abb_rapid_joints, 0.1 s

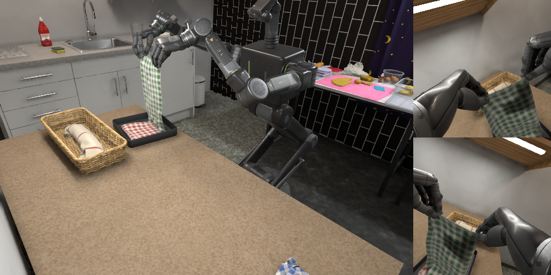R joints 121 54 -87 94 79 -52 48, 630 -212 332, 35 35 -87, 92 4 39, 0, tips 15 38 126, 22 51 126, 3 50 126, -13 47 122, -27 49 109. L joints 92 2 -43 81 33 -83 52, 634 -75 331, 33 -38 -87, -92 9 -39, 0, tips 17 -36 126, 21 -49 125, 4 -50 126, -13 -47 122, -28 -49 109. Torso joints 195. Base. Camera 1116 892 603, -53 -69 -50, -80 60 4
T_ROB_R: MoveAbsJ [120.5,53.7,-86.6,93.7,79.2,-52.4,47.9], vmax, fine, tool0;
T_ROB_R: g_MoveTo 0.0;
T_ROB_R: Set_thumb [14.9,38.4,125.7];
T_ROB_R: Set_index [22.1,51.2,125.9];
T_ROB_R: Set_middle [3.3,49.8,126.0];
T_ROB_R: Set_ring [-12.7,47.3,121.8];
T_ROB_R: Set_little [-27.5,48.9,109.3];
T_ROB_L: MoveAbsJ [92.3,2.2,-42.8,81.4,32.8,-83.0,51.6], vmax, fine, tool0;
T_ROB_L: g_MoveTo 0.0;
T_ROB_L: Set_thumb [16.6,-36.5,125.7];
T_ROB_L: Set_index [21.5,-49.1,125.3];
T_ROB_L: Set_middle [3.9,-49.6,126.5];
T_ROB_L: Set_ring [-12.6,-47.3,121.8];
T_ROB_L: Set_little [-28.0,-49.1,109.3];
Set_torso [195.3];
Set_base [0.0,0.0,0.0];

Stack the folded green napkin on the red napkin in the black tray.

T_ROB_R: MoveAbsJ [120.2,52.8,-89.2,91.6,79.0,-48.7,47.5], vmax, fine, tool0;
T_ROB_R: Set_thumb [15.7,51.8,121.7];
T_ROB_R: Set_index [20.0,43.0,122.8];
T_ROB_R: Set_middle [3.9,45.8,124.1];
T_ROB_R: Set_ring [-12.6,47.2,121.8];
T_ROB_R: Set_little [-27.5,48.8,109.3];
T_ROB_L: MoveAbsJ [91.5,1.9,-43.2,78.7,32.2,-79.9,50.4], vmax, fine, tool0;
T_ROB_L: Set_thumb [16.3,-49.8,121.6];
T_ROB_L: Set_index [20.5,-42.6,123.2];
T_ROB_L: Set_middle [4.4,-44.6,123.8];
T_ROB_L: Set_ring [-12.6,-47.2,121.7];
T_ROB_L: Set_little [-27.9,-49.7,109.3];
Set_torso [194.2];
Set_base [0.1,-0.1,0.0];
